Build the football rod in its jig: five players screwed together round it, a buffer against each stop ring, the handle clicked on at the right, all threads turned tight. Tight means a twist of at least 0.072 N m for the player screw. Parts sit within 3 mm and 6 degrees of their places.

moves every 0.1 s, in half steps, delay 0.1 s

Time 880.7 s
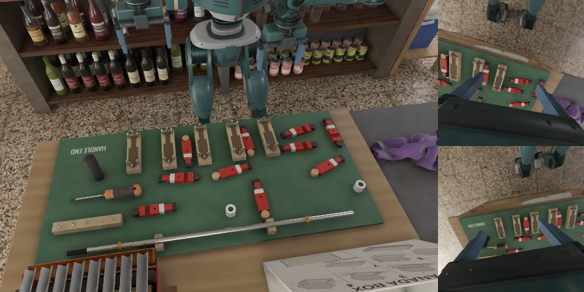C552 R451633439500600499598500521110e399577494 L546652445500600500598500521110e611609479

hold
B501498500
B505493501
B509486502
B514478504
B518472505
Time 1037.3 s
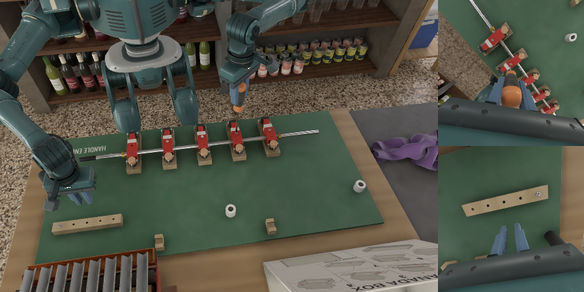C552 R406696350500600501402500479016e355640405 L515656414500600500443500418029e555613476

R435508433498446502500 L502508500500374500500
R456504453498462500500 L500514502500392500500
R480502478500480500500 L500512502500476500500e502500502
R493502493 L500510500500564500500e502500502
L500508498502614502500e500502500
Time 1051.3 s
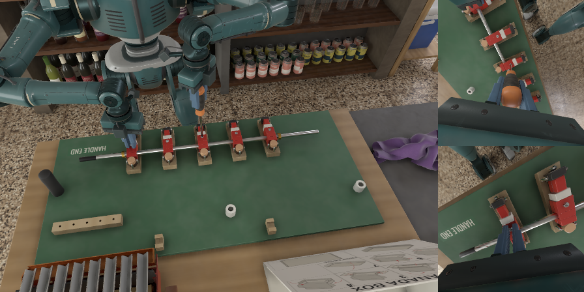C552 R432695401500600500598500481008e357637404 L487657411500600500557500582029e543614459

R500502500500626500500 L500508498500626500500
R500502500500624500500 L500508498500624500500
R500502500500624500500 L500508498500626500500
R500502502500626500500 L500508498500628502500
R500502502500624500500 L500506498500610502500
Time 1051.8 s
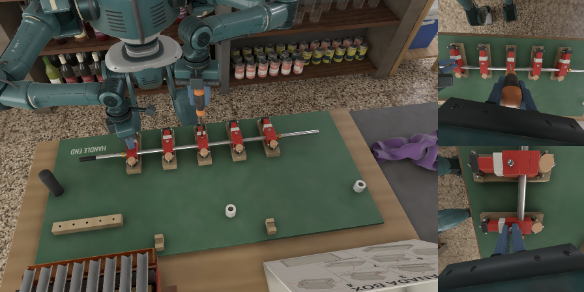C552 R432695401500600500525500403008e357641405 L488657411500600500599500485029e543616459

R502502502500626500500 L500500498500528502500
R502502500500626500500 L498492500500436502500e503488505
R502502500500624500500 L498490500498386502500
R502502500500626500500 L498492500498376502500
R502502500500624500500 L498500500500378502500
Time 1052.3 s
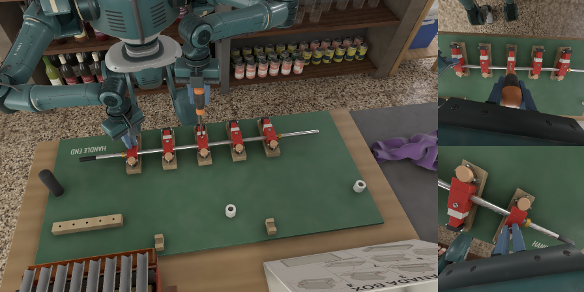C552 R432695401500600500424500435008e358646406 L488656411500600499600500507029e543615459

R502502500500624500500 L500500500502378500500
R502502500500624500500e505514505 L500500500502376500500
R504502499502626500500 L498500500500374500500
R504500499502624500500 L498500500500376500500
R502502498500626500500 L498500500500376500500e501484504
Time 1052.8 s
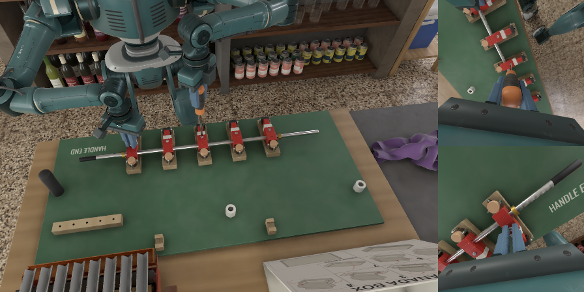C552 R432695401500600500404500529008e359650408 L487656411500600500548500588029e543613459

R503502496500624500500 L500500498500376500500
R503500496500608498510 L500498498500376500500
R502500498500526498508 L500500498500376502500
R502498500500436500500 L500500498500374500500
R500498502500386500500 L500500498500376500500
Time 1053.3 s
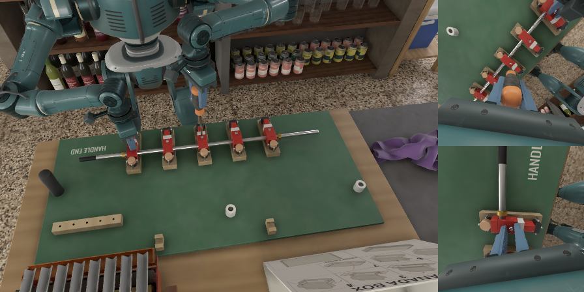C552 R433695401501600500452500588016e359655409 L487656410500600500433500575029e543610459

R500500502500376500500 L500500498500376500500e498484502
R498500500500374500500 L500500498500374500500
R498500502500374500500 L502498500500374500500
R498500500500376500500 L502500500500376500500
R498500502500376500500 L502500500500376500500
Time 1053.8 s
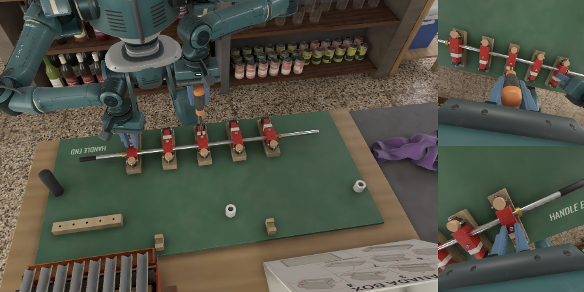C552 R432695401500600500400500496015e359649407 L487656410500600500404500473029e543607460

R500500500500376500500 L502500500500376500500e497482504
R498500500500374500500 L502502500500374500500
R498500500500374498500 L502508500500374500500
R498500500500376498500 L500514500500392500500
R500500500498376500500 L500510500500474500500
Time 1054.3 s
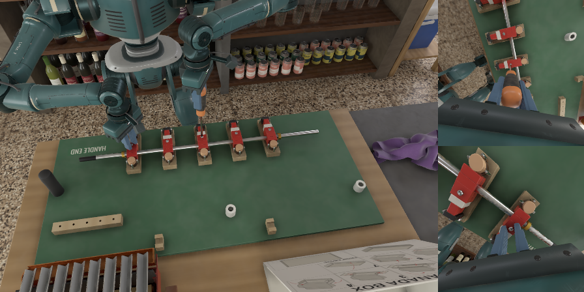C552 R432695401500600500460500409015e358645406 L488657410500600500482500402029e543604461

R500500498498376500500 L498508500500566500500
R499500496500376500500 L498508500500614500500
R498500498502376500500 L498508500500626500500e502512498
R500500498500374500500 L498508500500628500500
R500500498500374500500 L500508500502628500500
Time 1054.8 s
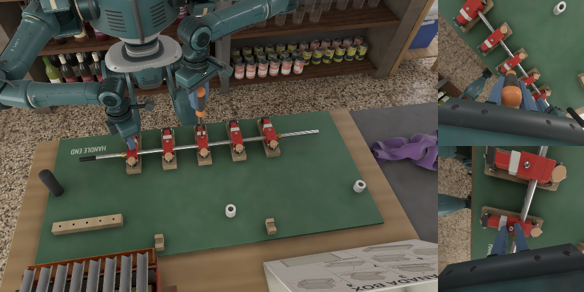C552 R432695401500600500564500423015e357641405 L487657410501600500426500433029e543605460

R502502498500374500500 L500508500502628500500
R502504498500374500500 L500508500500628500500
R502502500500376500500 L500508502500626500500
R500502498500374500500 L500508502500628500500
R500502498500374500500e501482496 L500508500502628500500e504510501
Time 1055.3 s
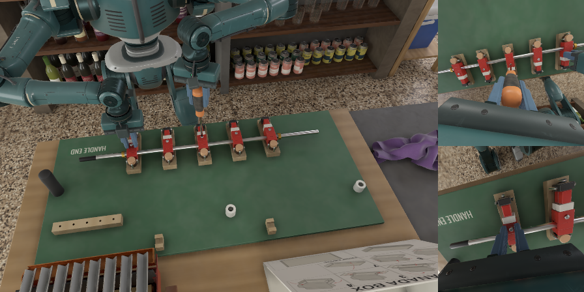C552 R432695401501600500597500524015e357637404 L487657410500600499407501537029e543609460

R500502498500390500484 L500508500502630500500
R502502498500476500500 L500508502500628500500
R502502498500564500500 L500508502500628500500
R498502498500614500500 L502508500500626500500
R498502498500626500500 L502508500500628500500
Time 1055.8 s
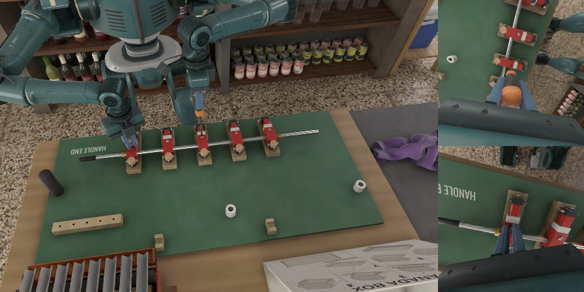C552 R432695401500600500588500547008e358635404 L487657411500600500493500600029e543612459

R498502498500628500500 L502508500500628500500e502510500
R498502500500626500500 L502508500500626500500e502510500
R498502500500626500500 L502508498500628500500e502510500
R500502500500626500500 L502508498500630500500e502510500
R500502500500626500500 L502508498500628500500
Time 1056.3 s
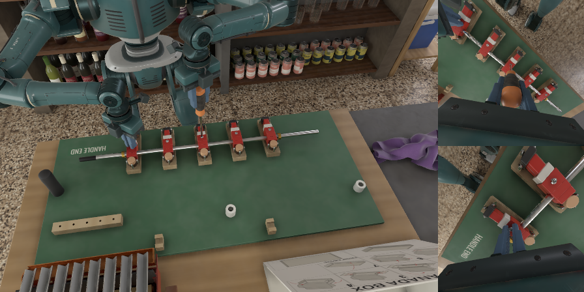C552 R432695401500600500580500440008e357639405 L488657411500600500587500550029e544614459

R500502500500624500500 L500508498500626500500
R500502502500626500500 L500508498500628500500
R500502502500624500500 L500506498500612500500
R502502502500626500500 L500500498500530502500
R502502500500618500500 L500492500500446502500
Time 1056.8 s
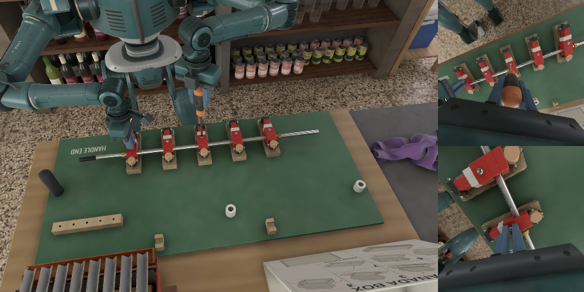C552 R432695401500600500481500402008e357643406 L488657411500600501588500453029e543616459

R502502500500576500500 L498490500498436500500
R500502500500530500500 L498492500498472500500
hold
hold
R502502500500548500500e502500500 L500502500500450500500e499490504
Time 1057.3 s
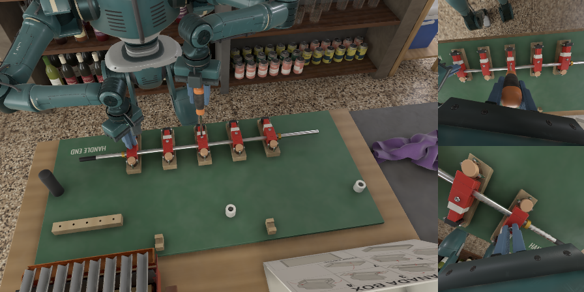C552 R432695401500600500440500420008e358645406 L488656411500600500599500485029e543615459

R502502500500598500500 L500500502500400500500
R502502500500624500500 L500500502500378502500
R502502500500624500500 L500500500500378502500
R502502498500624500500 L498500500500376500500
R502502498502624500500 L498498500500376500500e496484499
